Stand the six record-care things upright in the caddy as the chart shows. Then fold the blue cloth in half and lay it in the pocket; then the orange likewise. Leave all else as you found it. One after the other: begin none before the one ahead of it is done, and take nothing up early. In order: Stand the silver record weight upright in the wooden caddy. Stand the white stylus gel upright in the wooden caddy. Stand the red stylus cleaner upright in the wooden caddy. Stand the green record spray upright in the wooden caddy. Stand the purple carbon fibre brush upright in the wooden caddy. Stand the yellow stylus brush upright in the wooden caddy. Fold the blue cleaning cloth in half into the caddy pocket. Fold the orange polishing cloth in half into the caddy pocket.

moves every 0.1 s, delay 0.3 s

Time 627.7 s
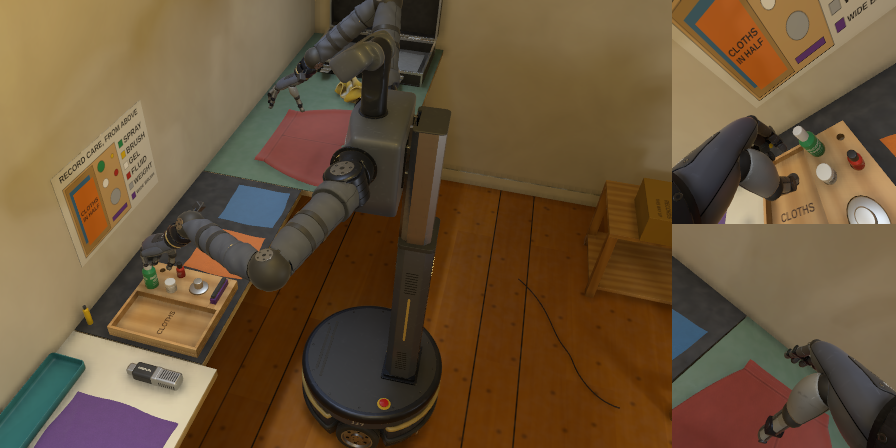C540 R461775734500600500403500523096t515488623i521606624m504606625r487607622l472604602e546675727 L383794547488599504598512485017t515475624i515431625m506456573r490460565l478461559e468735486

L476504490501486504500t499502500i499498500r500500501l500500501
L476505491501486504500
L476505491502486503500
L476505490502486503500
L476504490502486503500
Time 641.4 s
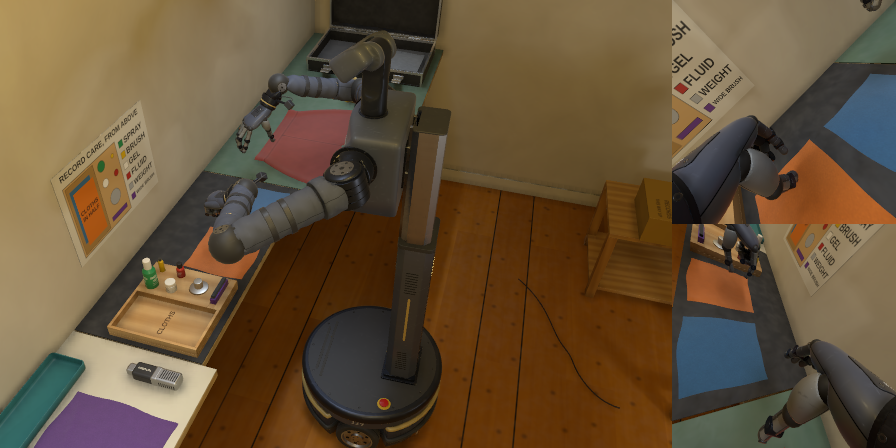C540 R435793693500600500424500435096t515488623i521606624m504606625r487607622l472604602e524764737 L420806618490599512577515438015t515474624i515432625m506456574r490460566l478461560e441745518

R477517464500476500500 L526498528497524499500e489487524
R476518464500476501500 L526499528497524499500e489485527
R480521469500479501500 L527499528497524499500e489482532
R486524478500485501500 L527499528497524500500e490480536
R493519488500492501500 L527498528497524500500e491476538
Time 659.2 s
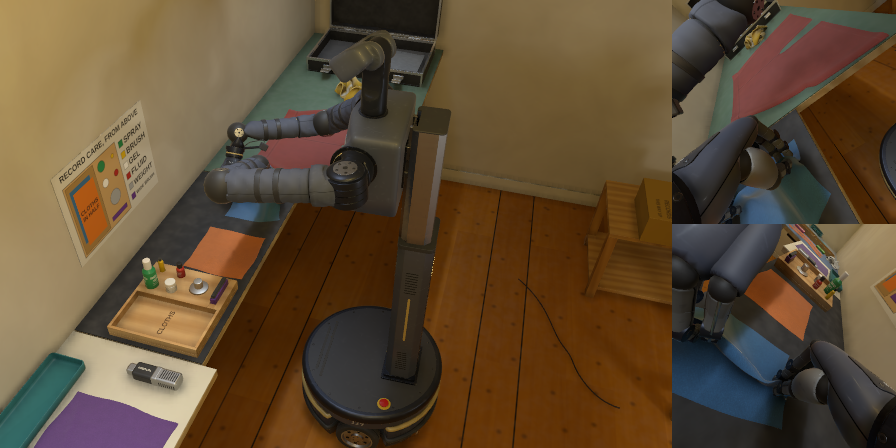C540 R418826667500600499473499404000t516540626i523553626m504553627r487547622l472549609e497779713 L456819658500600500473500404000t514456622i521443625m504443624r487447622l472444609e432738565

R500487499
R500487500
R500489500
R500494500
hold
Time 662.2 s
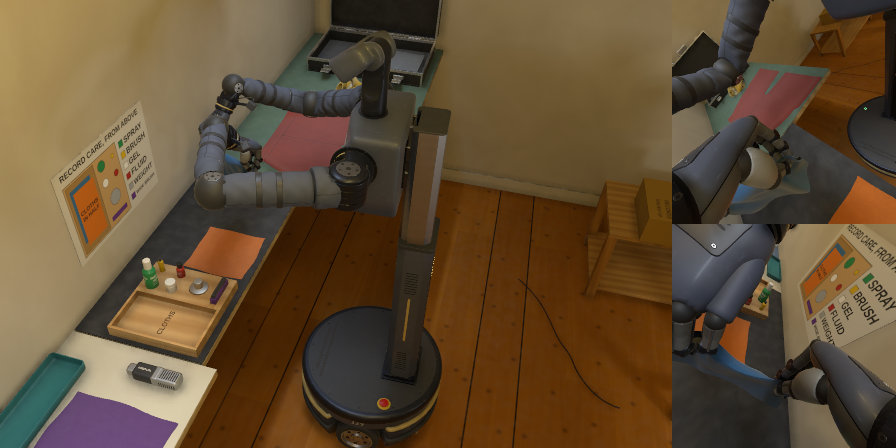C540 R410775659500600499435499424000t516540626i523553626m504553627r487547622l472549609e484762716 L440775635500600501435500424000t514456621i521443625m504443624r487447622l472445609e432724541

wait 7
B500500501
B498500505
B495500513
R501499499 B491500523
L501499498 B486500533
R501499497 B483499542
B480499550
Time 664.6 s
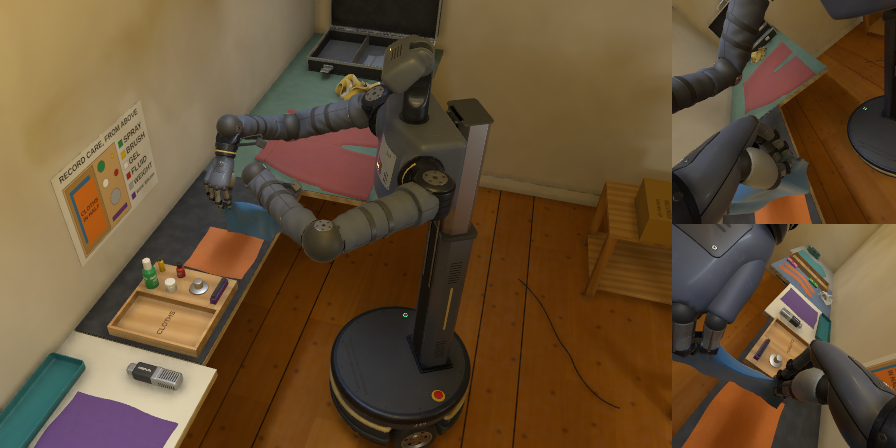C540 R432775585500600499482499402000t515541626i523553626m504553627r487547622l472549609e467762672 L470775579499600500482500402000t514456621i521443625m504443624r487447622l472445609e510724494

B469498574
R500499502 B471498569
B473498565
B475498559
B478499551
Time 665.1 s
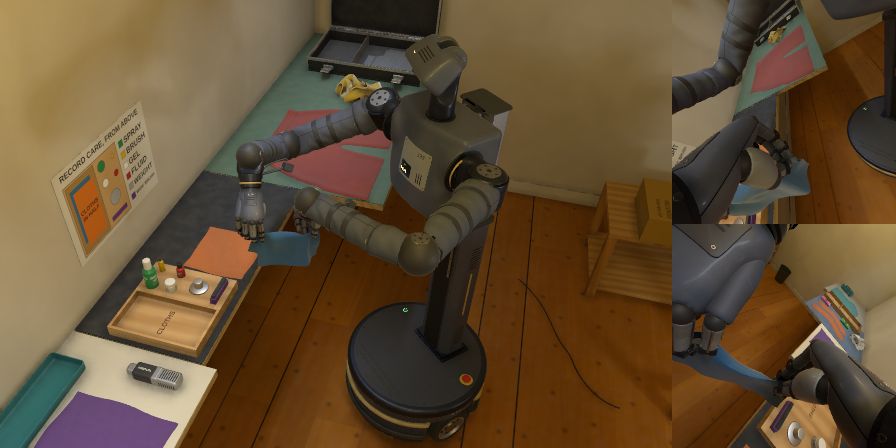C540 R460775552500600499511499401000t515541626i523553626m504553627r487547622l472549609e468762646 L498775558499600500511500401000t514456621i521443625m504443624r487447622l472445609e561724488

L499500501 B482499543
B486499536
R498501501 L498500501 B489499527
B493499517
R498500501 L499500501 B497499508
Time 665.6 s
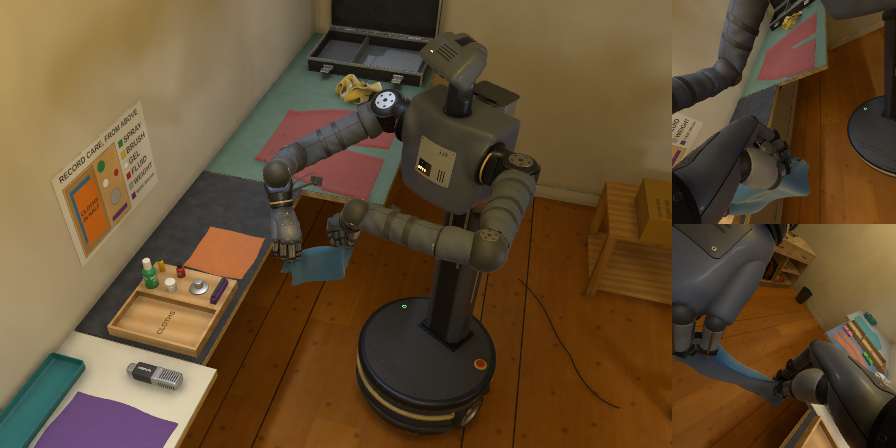C540 R482775536500600499529499404000t515541626i523553626m504553627r487547622l472549609e473762630 L518775549499600500529500404000t514456621i521443625m504443624r487447622l472445609e593724491

R498500501 B503499499
B512499491
B523499482
B533499476
R497502499 B541499470
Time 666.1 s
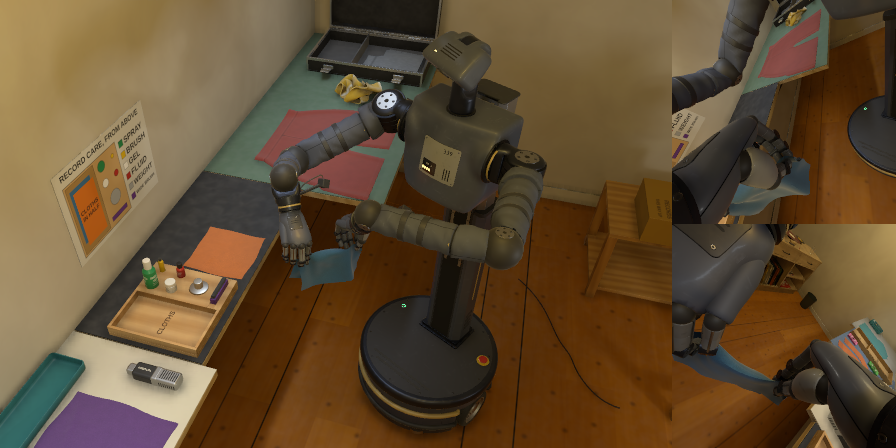C540 R483774535500600499531499405000t515541626i523553626m504553627r487547622l472549609e473762628 L519775549499600500530500405000t514456621i521443625m504443624r487447622l472445609e595724491

B549498463
L499500500 B555498455
R498501501 L498500501 B560497451
B564497447
B566497445
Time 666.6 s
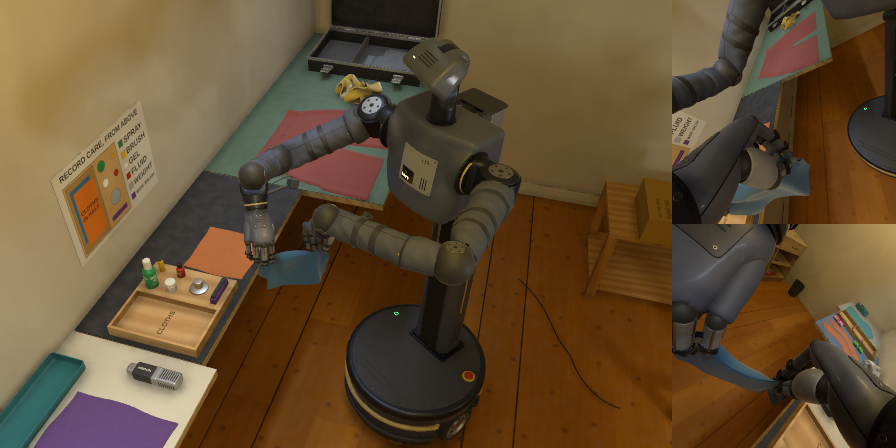C540 R455775536500600499518499402000t515541626i523553626m504553627r487547622l472549609e457762630 L492775544499600500517500401000t514456621i521443625m504443624r487447622l472445609e560724477

B566496445
B564496445
B561497449
B557497454
B551498458
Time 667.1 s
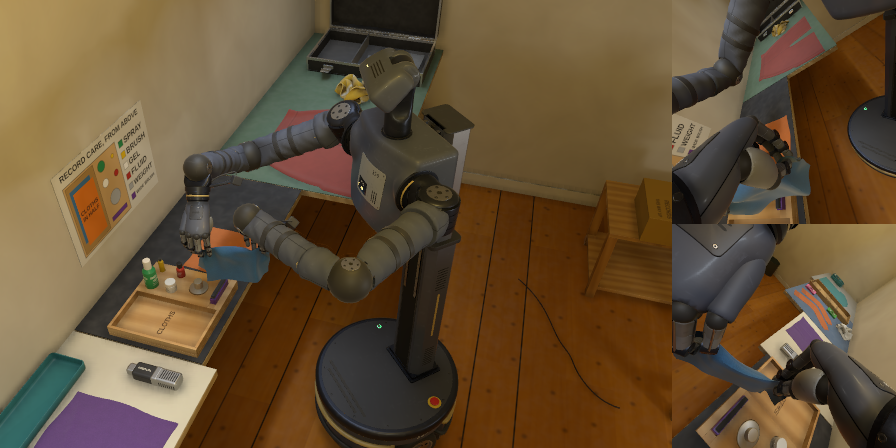C540 R412775545500600499497499400000t515541626i523553626m504553627r487547622l472549609e435762637 L451775545499600500496500400000t514456621i521443625m504443624r487447622l472445609e503724466

B543498465
L502499500500500500500 B534499472
R503498500 B525499480
B516499488
L503499499
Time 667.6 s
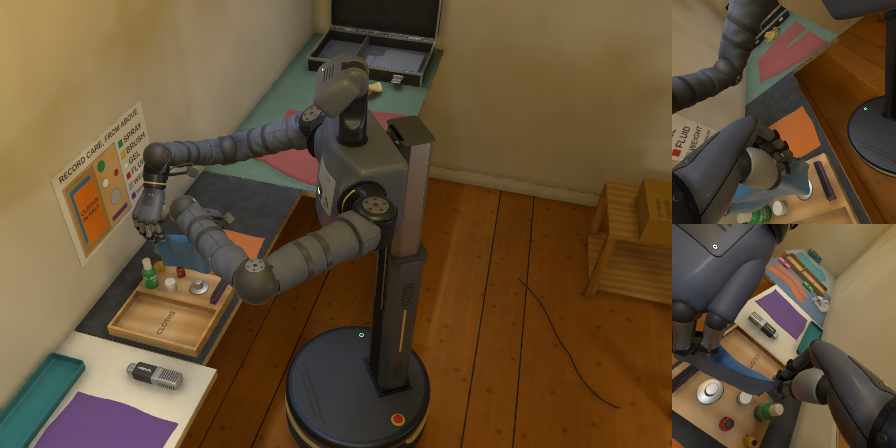C540 R383776558501600499481499402000t515541626i523553626m504553627r487547622l472549609e420762644 L421776552500600500481500402000t514456621i521443625m504443624r487447622l472445609e461724466

hold
R503498499
hold
hold
hold
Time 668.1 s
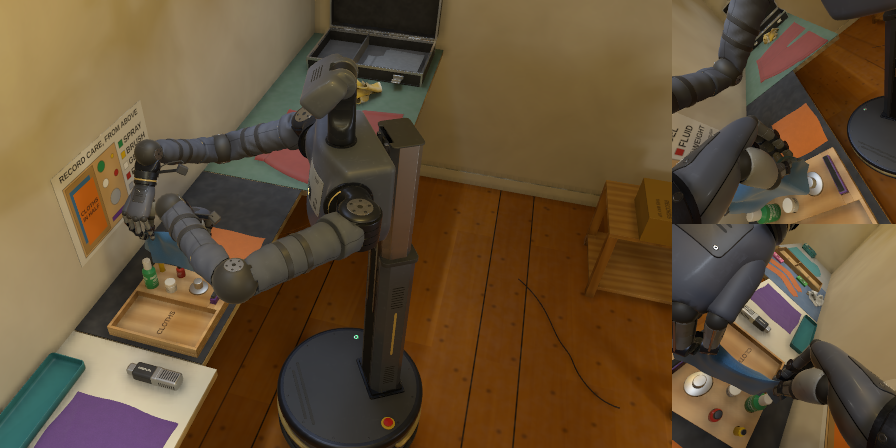C540 R380775558500600499480499402000t515541626i523553626m504553627r487547622l472549609e417762645 L418775552500600500479500402000t514456621i521443625m504443624r487447622l472445609e456724465

hold
hold
hold
hold
hold
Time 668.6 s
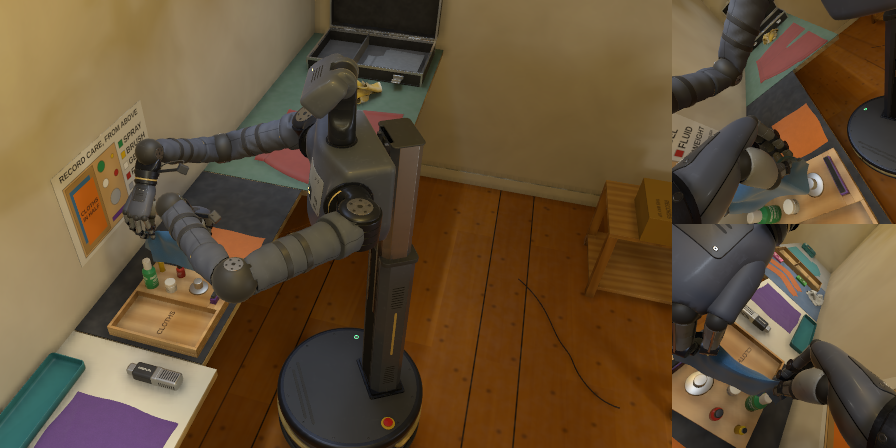C540 R380775559500600499479499402000t515541626i523553626m504553627r487547622l472549609e417762645 L417775553500600500479500402000t514455621i521443625m504443624r487447622l472445609e455724466

hold
hold
hold
hold
hold
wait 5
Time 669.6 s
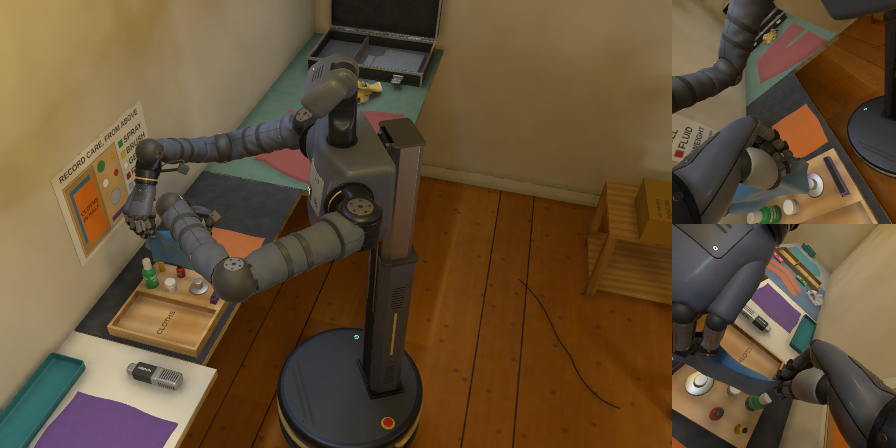C540 R380775559500600499479499402000t515541626i523553626m504553627r487547622l472549609e417762645 L417775553500600500479500402000t514455621i521443625m504443624r487447622l472445609e455724466

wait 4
R500500498500501500500 L500500497
R498501489500504500500 L496501482500504500500
R495503478500507500500 L493503467500507500500
R494509471500508500500 L491510460500508500500
R494517471500507500500 L491518462500507500500e509510490
R495524480500505500500 L493524474500505500500e505510495
R496529490 L496528486
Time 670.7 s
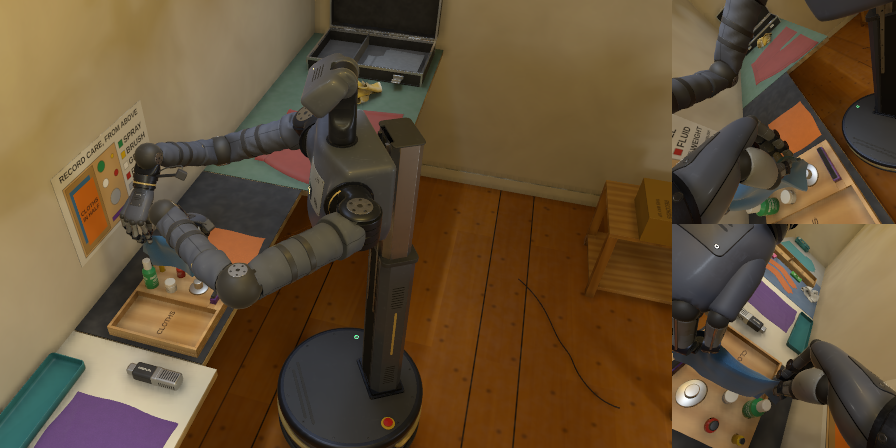C540 R378777551500600499471499404000t515541626i523553626m504553627r487547622l472549609e416762639 L415777541499600500471500404000t514455621i521443625m504443624r487447622l472445609e458728462

R497529495 L497528494
R499526496 L498525496
R499515497 L499515498
L500505498
hold
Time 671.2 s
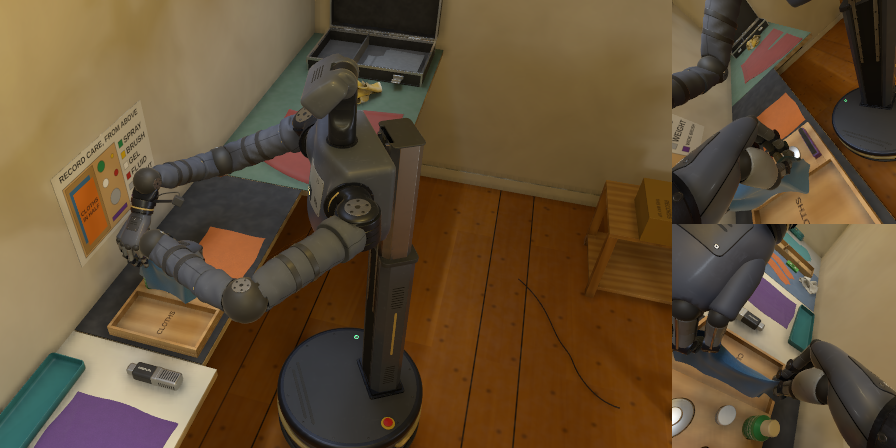C540 R376791545501600499467500406000t515541626i523553626m504553627r487547622l472549609e418768634 L412791533500600501467500406000t514455621i521443625m504443624r487447622l472445609e460735460

L501500501
hold
L500500500
hold
hold
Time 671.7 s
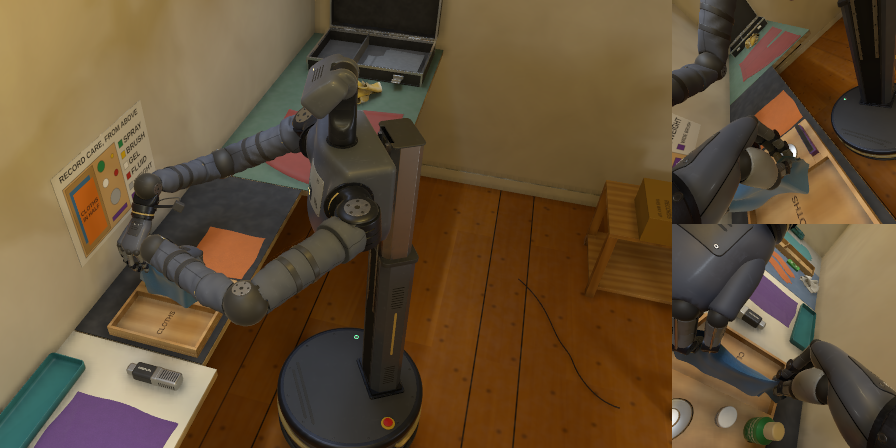C540 R376792544500600499467499406000t515541626i523553626m504553627r487547622l472549609e418769634 L412793532499600500467500406000t514455621i521443625m504443624r487447622l472445609e460735460

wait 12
R500510500 L500510499507500497500
R500520500500501500500 L499520498515500495500
R500525500 L499525497519500494500
R500525500 L499525497519500494500e507530502
R501525500 L499525498518500495500
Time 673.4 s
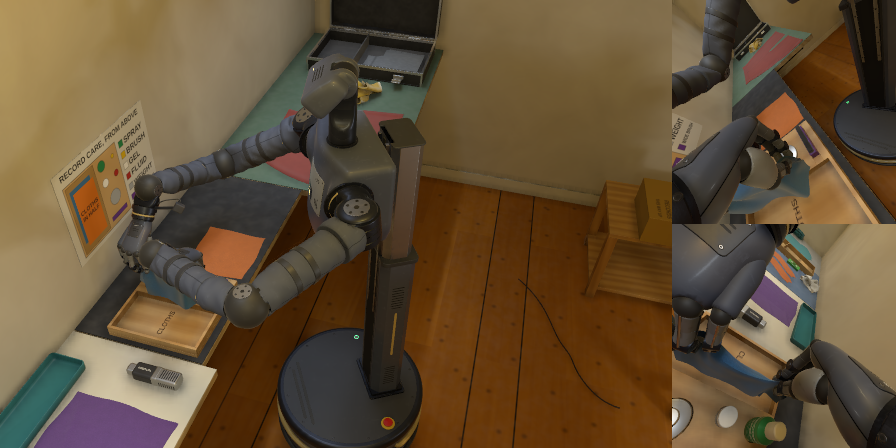C540 R376796545500600499466499406000t515541626i523553626m504553627r487547622l472549609e419770634 L412797532503599511467512406000t514455621i521443625m504443624r487447622l472445609e462741460

R501523500 L499524498515500496500
R500519499 L500522498510500497500
R499517498 L499518497m500502500
R498514494 L499514495501500499500
R497512491 L498512492
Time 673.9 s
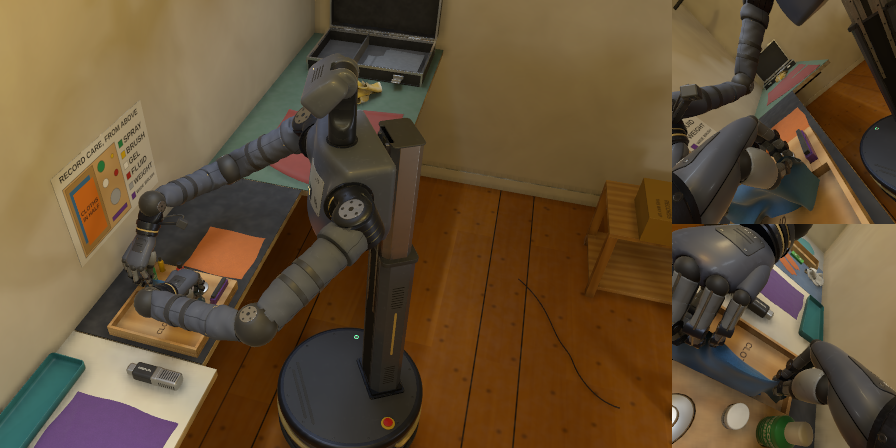C540 R376809544500600499466500406000t515541626i523553626m504553627r487547622l472549609e423775634 L412809532511591540469541414000t514456621i521443625m504443624r487447622l472445609e464756462

R497510489 L497511489i500509497
R497509488 L496510488t503491497
R497509489 L496510488499500501500m501502499
R497509489 L497510489r500501500
R496510489 L497510489m500503499l501501500e497499503
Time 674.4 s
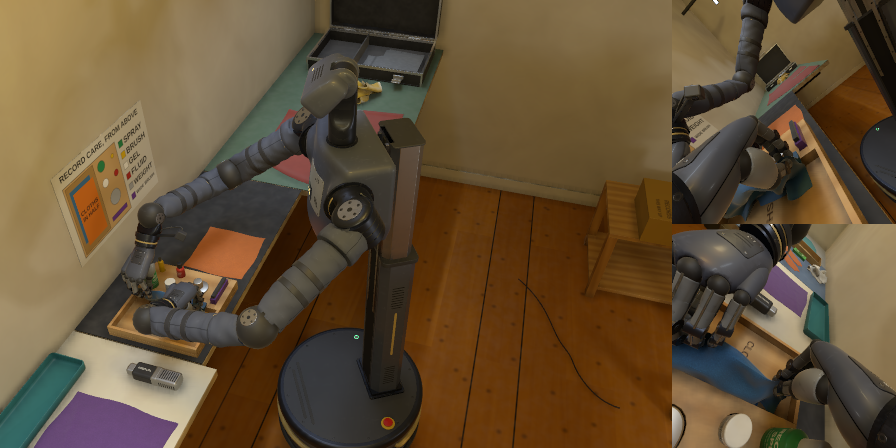C540 R374816539501600499466500406000t515541626i523553626m504553627r487547622l472549609e423777629 L411816527512591541470542415000t514456622i521444625m504444624r487447622l472445609e464760464

R496510489 L496510489498500500500m500503499
R497511489 L496510489497500501500
R497511489 L497511489i499509497
R497510490 L497511489498500500500
R497509491 L497510491498500500500
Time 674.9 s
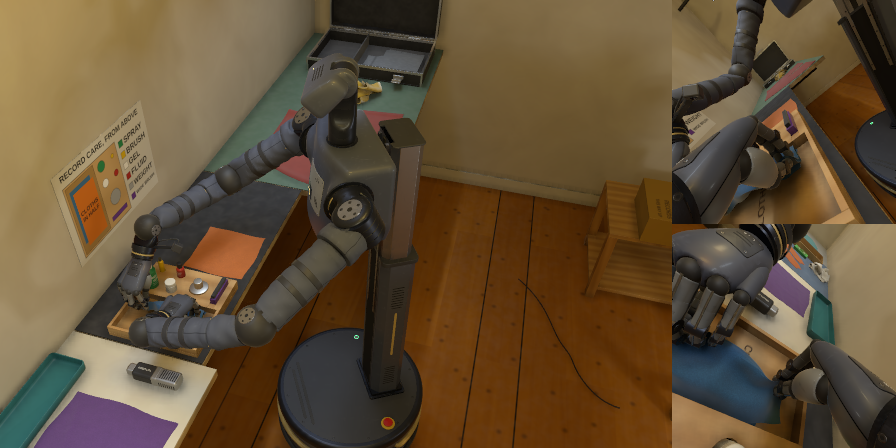C540 R372821533501600499466500406000t515541626i523553626m504553627r487547622l472549609e424777622 L409822521511592538469540414000t515456622i521444625m504444624r487448622l473446609e463760466

R498506494 L499506495t502490496r500501500
Li499509497
hold
hold
Lm500503499
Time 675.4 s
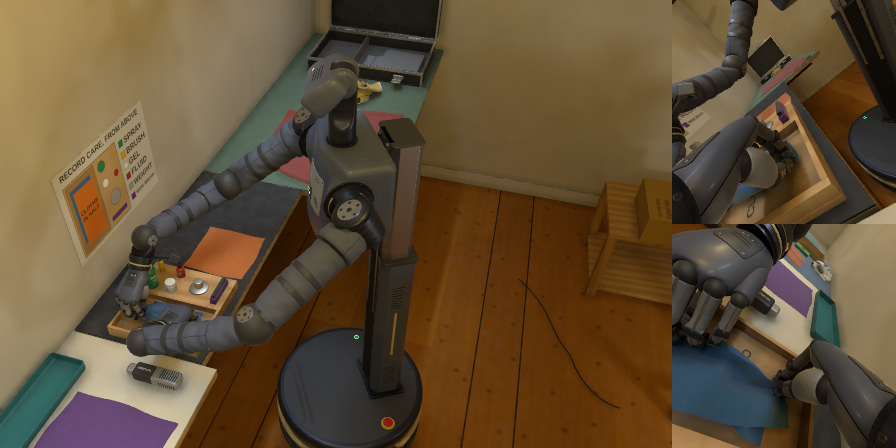C540 R371825529500600499466499406000t515541626i523553626m504553627r487547622l472549609e424777617 L408826517511593536469538413000t514456622i521444625m504444624r487449622l473446609e462762468

hold
L499500500
Li499510497l500501500
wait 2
Lt502489496m500503499
R500501499t501522493i497489496m500495497r500502500l500502500 L500499500499500501500t502491497i500508497m500502499r500499500l499499501
R500500498t501507497i498499499m499503499r500508500l499507501 L499499498498500501500t502501500i500500499m500496500r500493500l499492501
R499499497t499489499i498510499m499512499r499517500l499518501 L499499497497500501500t501513502i500491500m500490501r500486500l499486500
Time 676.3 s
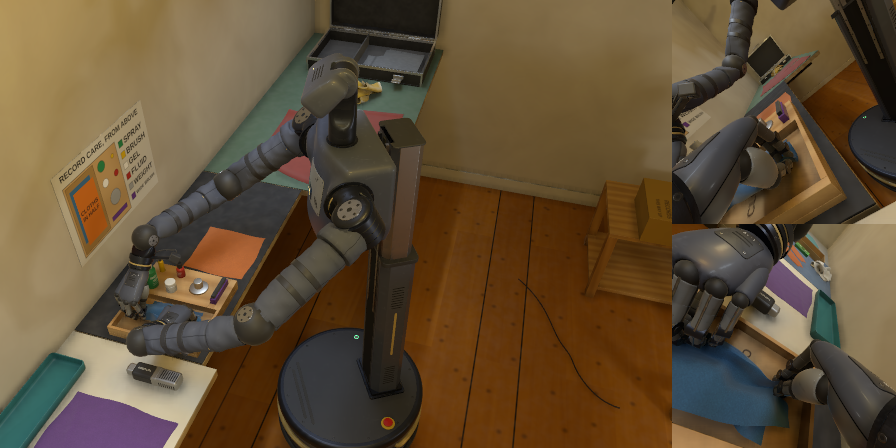C540 R371825529500600499466499406000t515541626i523553626m504553627r487547622l472549609e424777617 L408826517511593536469538413000t514457622i521445626m504445625r487449622l473447609e462762468

R499499496t500486498i499514499m500512499r500515500l500518500 L499498497496500501500t501517502i500488500m500489501r500489500l500488500
R499498495t501484497i499516499m500512499r501509499 L499498497496500501500t500517502i500488500m500491501r500491500
R499498496t500491499i500509499m500506500r501507500l501506499 L499499497496500501500t500508500i500494500m500496500r500494500l501494500
R499498496t500497500m500502500 L499499497496500501500t500503500
R499499496i500499500 L499498496496500501500
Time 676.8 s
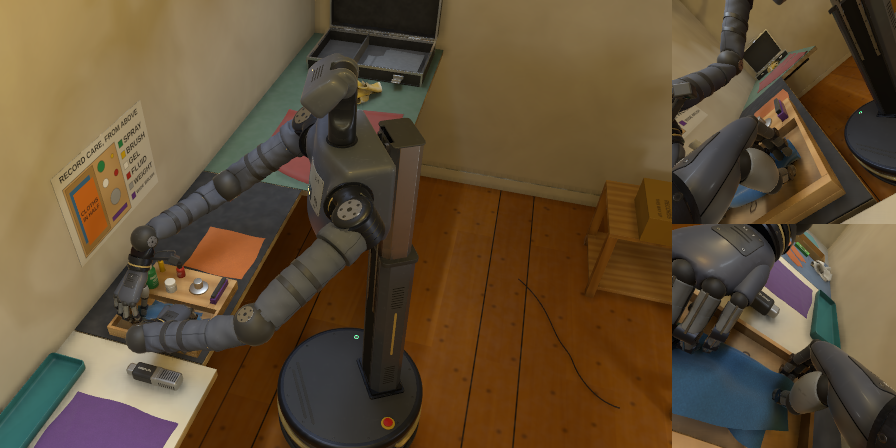C540 R371825528500600499466499406021t515529624i521565626m504565625r487563622l472567610e424776615 L407825516509595531468532411022t515471624i521434626m504434626r487436622l472434610e462760466

R498497494 L499496495495500502500i500501500
R498494492 L498493494493500503500
R498487492 L498487494491500503500
R498478494 L499478495490501503500
R499468497 L500469498490500503500e501472487
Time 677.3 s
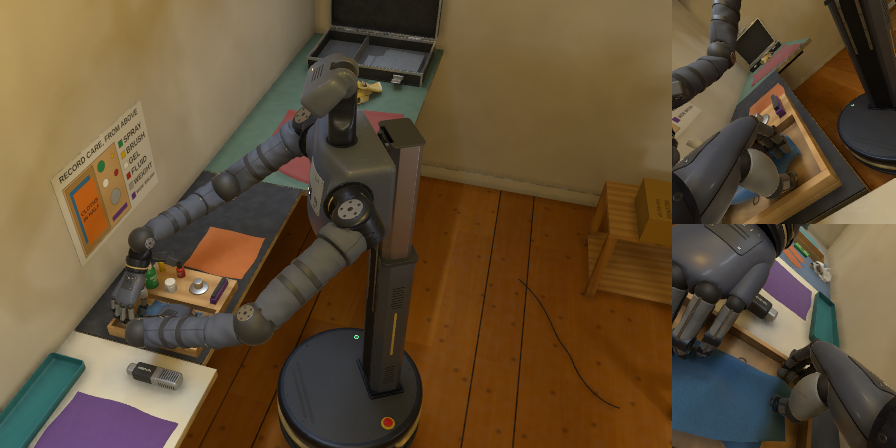C540 R370823525500600499466499406027t515526624i521567626m504567625r488568622l472570609e423775612 L406824513506598521467522408027t515474624i521433625m504433625r487432622l473430609e463756464

R500461500 L501461501491500502500
R501461502 L501460502493500502500
R500464502 L501464503494500502500
R500475501 L500474502495500501500
R500489500 L500488501
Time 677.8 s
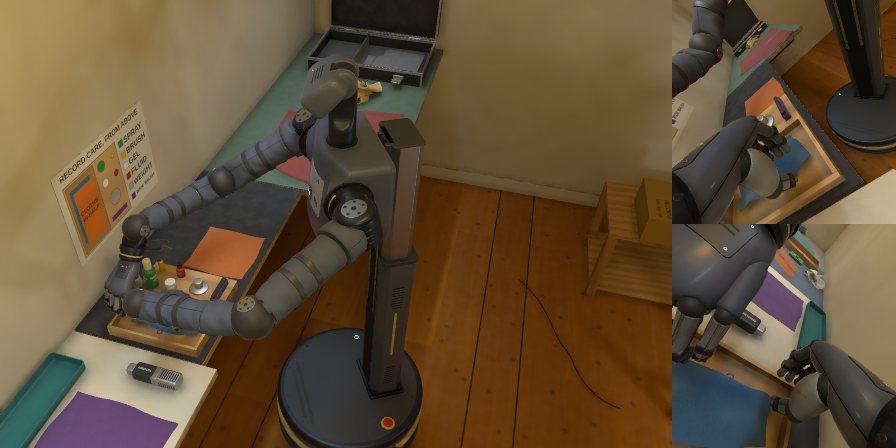C540 R370806523500600499466499406026t515526624i521567626m504567625r488568622l472570609e419769612 L406807511501600504466504406027t515474624i521433625m504433625r487432622l473430609e464743458

hold
hold
hold
Lt500501500i500498500m500501500
Lt500509502i499488502m500508494r500505497l500502499
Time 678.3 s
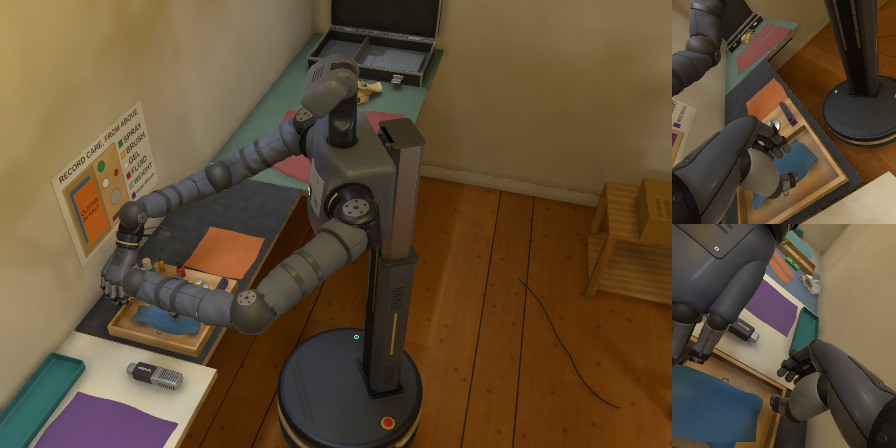C540 R369800524500600499466499406026t515526624i521567626m504567625r488568622l472570609e418767613 L406800512500600500466500406027t515474624i521433625m504433625r487432622l473430609e464739457

Lt500522502i497475502m501519478r501519485l503514495
Lt500532500i495470500m502521462r502529464l506528480
Lt500529497i495473496m502513460r502522454l506528462
Lt500519496m501505472r501509461l502517458
Lm500502489r501501482l501504471
Lt500503499m500501494
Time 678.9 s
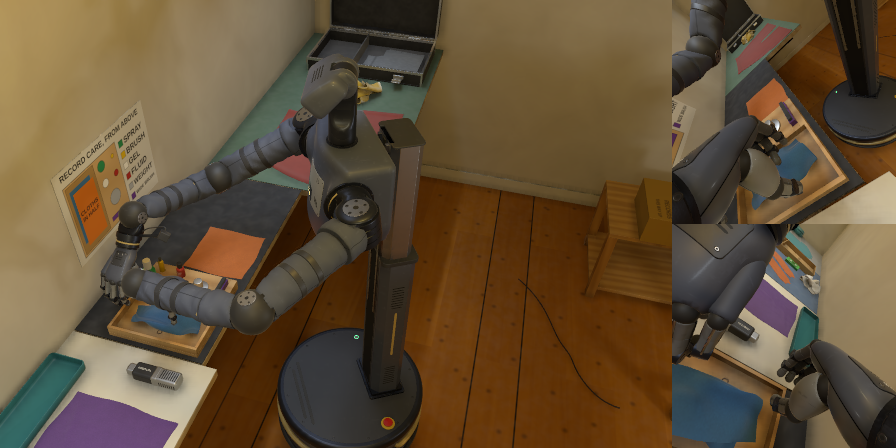C540 R369800524500600499466499406026t515526624i521567626m504567625r488568622l472570609e418767613 L406800512500600500466500406055t515500626i517405627m505454596r489457597l478451597e464739457

Lr500500498l501500498
Rt500499500i500502500m500499500 Lr500499497l500500498
Rt500491502i499511502m500493496r500495497l501499500 Lr500500498
Rt500478502i497525502m501481478r501481485l503487495 Lr500499499
Rt500468500i495530500m502479462r502471464l507473480 Lr500499499
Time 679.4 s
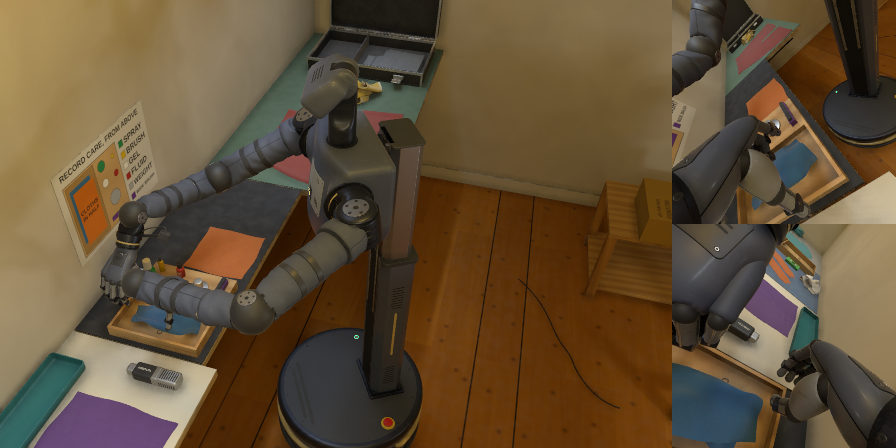C540 R369800524500600499466499406026t515526624i521567626m504567625r488568622l472570609e418767613 L406800512500600500466500406072t515512623i515394624m506456574r490461568l479462561e464739457

Rt500470497i495527496m502487459r502478454l507471462
Rm501495471r501491461l505484460
Rm500498489l501497472
Rm500498495r500500496l500500488
Rr500500498l500500495
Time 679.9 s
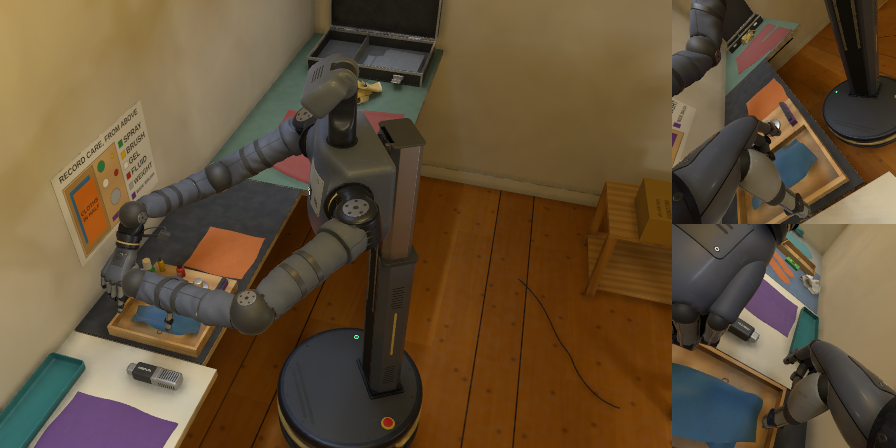C540 R370800524500600499466499406065t515493624i516601625m506545583r490538579l480540582e418767613 L406800512500600500466500406072t515512623i515394624m506456574r490460566l478461559e464739457

R504500506504500501500t501504501i500495501r500501499l500500497 L499503504500501501500t500492501i500505501
R510500515511500501500t500504501r500501498e496493508 L499508510498503503500
R515499521515501502500t500507501i500495501 L499511514497504505500t500494501i500504501
R516499524517501502500t500506500i500499499 L498513515497504505500i500503501
R517501524518500502500t500505500 L498514515497504505500e492501508
